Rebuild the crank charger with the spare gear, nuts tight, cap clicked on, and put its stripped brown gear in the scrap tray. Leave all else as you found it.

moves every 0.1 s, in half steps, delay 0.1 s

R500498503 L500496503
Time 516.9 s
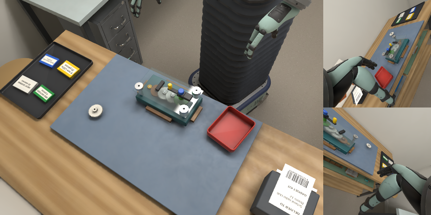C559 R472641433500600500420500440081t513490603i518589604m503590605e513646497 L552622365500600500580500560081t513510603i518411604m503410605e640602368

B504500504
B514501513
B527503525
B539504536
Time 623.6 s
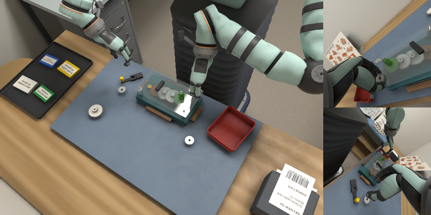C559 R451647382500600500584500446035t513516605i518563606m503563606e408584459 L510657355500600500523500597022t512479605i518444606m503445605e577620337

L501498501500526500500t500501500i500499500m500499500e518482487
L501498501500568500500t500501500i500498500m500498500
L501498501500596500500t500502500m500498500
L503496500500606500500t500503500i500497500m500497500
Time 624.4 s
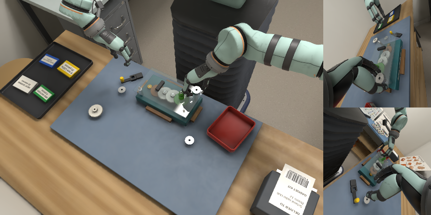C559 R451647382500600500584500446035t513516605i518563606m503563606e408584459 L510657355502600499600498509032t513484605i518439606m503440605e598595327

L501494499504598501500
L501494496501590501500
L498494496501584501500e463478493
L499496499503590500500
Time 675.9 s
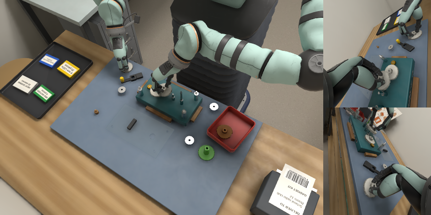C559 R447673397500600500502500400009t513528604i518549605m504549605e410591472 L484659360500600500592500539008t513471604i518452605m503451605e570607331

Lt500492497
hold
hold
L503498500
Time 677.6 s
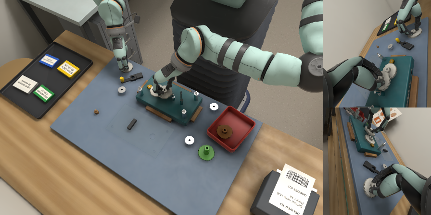C559 R447673397500600500502500400009t512528604i518549605m503549605e410591472 L485662360496600498592505539008t513472604i518452605m504451605e572611332

L503506500
L503506500
hold
hold
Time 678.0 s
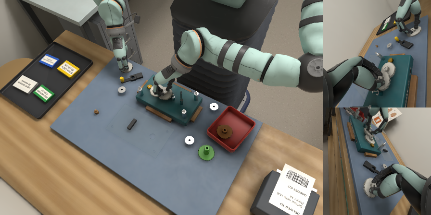C559 R447673397500600500502500400009t512528604i518549605m503549605e410591472 L485664360496600498592505539008t513472604i518452605m504451605e572612333

Lt501493498i499504498m500503498
Lt500497499i500502499m500501499
R504488498 Lt500501500i500499500m500499500
R510478495
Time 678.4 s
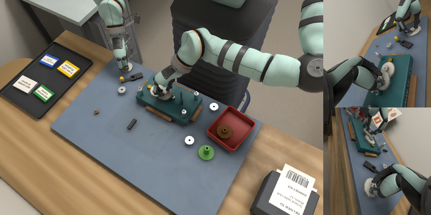C559 R448672396500600500502500400009t512528604i518549605m503549606e410591472 L485664360496600498592505539010t513473604i518451605m503450605e572612333

R523472481 Lt500502500i500498500m500498500
R541468465t503510497m500498499e497502453 L503496500t500502500i500498500m500497500
R558466450 L503484500t500505500i500495500m500494500
R567466440 L503468500t500510500i500488500m500489500
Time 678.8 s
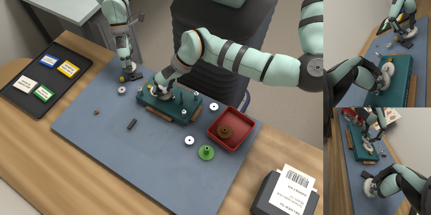C559 R457665388500600500502500400009t513528604i518549605m503549605e409592463 L485662360496600497592505539017t513476604i518447605m503446605e572611333

R571468435 L507448496t500515500i500483500m500485500
R571470435 L512436484501500499500t500514500i500485500m500486500
R571472435e526516404 L524438465
R574474435e533512403 L536444446
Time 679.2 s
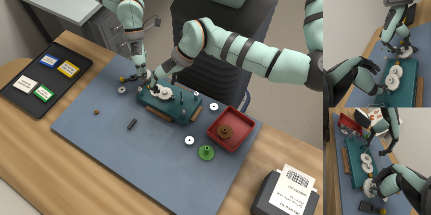C559 R471660375500600500502500400009t513528604i518549605m503549605e414597443 L487651356496600498592504539046t513490604i518432605m503431605e575603328

R574476435e541512407 L546462431501500499500
R571478438t502511496i499491496e545510414 L551480422
R563484444t502513496i499490496m500498499e544508426 L551494419
R554490454t502514496i499489496m500497499e542508443 L552506420501500499500
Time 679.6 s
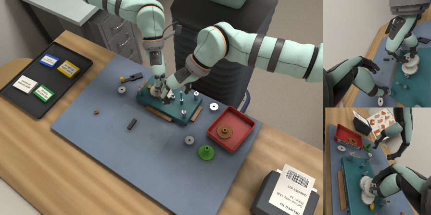C559 R488656359500600501502501400008t513528604i518549605m503549605e423599423 L499647337497600499592503539049t513492604i518431605m503430605e591594326

R537496469t502514495e531508464 L551514422
R522502482e519508480 L548520422500500497500
R508502494i499488495 L546532428
L542538432
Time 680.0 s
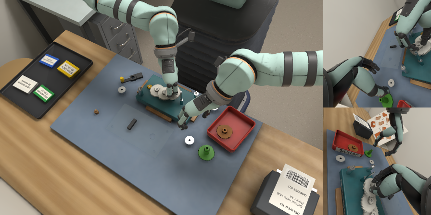C559 R492657355500600500502500400008t513529604i518549606m503549605e429600418 L509652321498600500592502538049t513492604i518431605m503430605e603590327

R499498501t501508497i499491496m500498499 L536540444
L527542459501500499500
Rt502509497 L516536477
Rt502510497i499492497 L507524490
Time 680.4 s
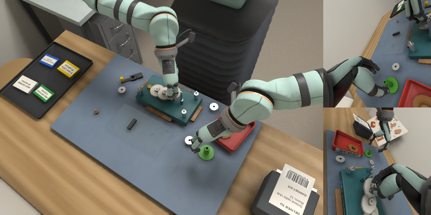C559 R492657355500600500502500400008t512528604i518548605m503549605e429601418 L515661311499600501592501538049t513492604i518431605m503430605e606592329

L501512499499500499500
hold
hold
hold
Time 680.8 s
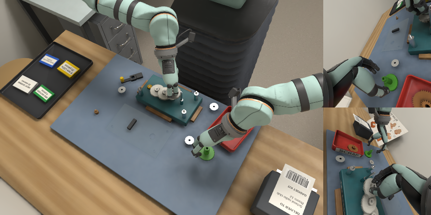C559 R492657355500600500502500400008t513528604i518548605m503549605e429601418 L515663310500600500592500538049t513492604i518431605m503430605e606593329

hold
L499496504
R499496504 L497496506
hold
R499498504
hold
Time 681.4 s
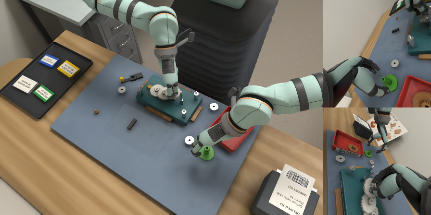C559 R492657355500600500502500400008t513528604i518548605m503549605e428601418 L515663311500600500592500538049t513492604i518431605m503430605e605594329

hold
hold
R500498503496500502500
R500500503493500504500
R500504503
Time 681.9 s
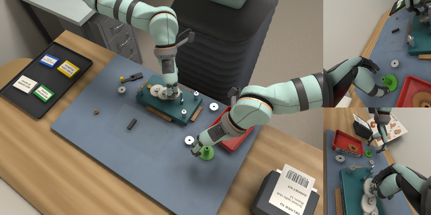C559 R492657355498600497503497400008t513528604i518548605m503549605e428602418 L515663311500600500592500538049t513492604i518431605m503430605e605594329

R500506503
R500506503
R500506503
R500506503
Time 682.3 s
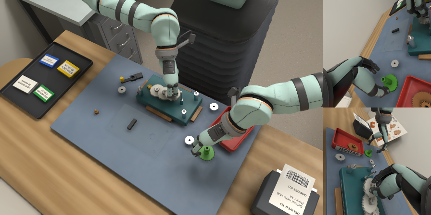C559 R492659355498600497503497400008t513528604i518548605m503549605e429603418 L515663311500600500592500538049t513492604i518431605m503430605e605593329

R500506503
R500506503
R500506503
R499506501
